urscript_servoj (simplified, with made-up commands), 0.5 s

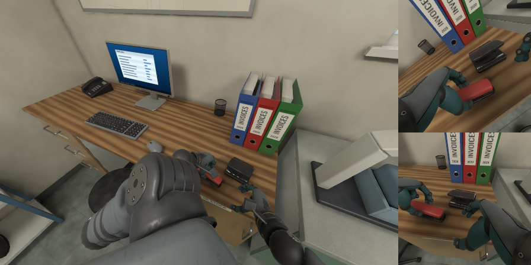R joints 70 5 -109 104 -157 40 -71, 284 214 956, -32 48 -82, 84 55 0, 62, tips 15 9 124, 24 85 126, 6 86 125, -10 40 66, -21 39 60. L joints -45 7 44 141 31 -67 19, 224 361 939, 8 -10 -99, -81 -59 0, 30, tips 15 -23 124, 24 -68 125, 6 -68 125, -10 -42 56, -22 -42 51. Torso joints 836. Camera 81 80 1482, 25 68 -69, 94 -34 0
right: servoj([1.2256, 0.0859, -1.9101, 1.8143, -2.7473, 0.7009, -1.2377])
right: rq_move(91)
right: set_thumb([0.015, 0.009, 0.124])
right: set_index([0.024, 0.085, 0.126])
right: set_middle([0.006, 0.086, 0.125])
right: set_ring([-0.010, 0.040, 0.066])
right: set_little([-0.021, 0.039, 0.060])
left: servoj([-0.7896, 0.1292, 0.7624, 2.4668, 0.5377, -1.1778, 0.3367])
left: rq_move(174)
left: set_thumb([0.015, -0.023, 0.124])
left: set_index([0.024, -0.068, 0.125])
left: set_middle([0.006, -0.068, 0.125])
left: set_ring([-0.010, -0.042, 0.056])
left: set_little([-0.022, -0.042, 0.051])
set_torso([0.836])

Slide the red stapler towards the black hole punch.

right: servoj([1.2262, 0.0878, -1.9101, 1.8156, -2.7476, 0.7008, -1.2378])
right: rq_move(90)
right: set_thumb([0.015, 0.008, 0.124])
right: set_little([-0.021, 0.039, 0.059])
left: servoj([-0.8247, 0.1421, 0.6862, 2.4685, 0.5134, -1.1230, 0.3461])
left: rq_move(214)
left: set_thumb([0.016, -0.039, 0.120])
left: set_index([0.023, -0.059, 0.123])
left: set_middle([0.006, -0.061, 0.122])
left: set_ring([-0.011, -0.042, 0.057])
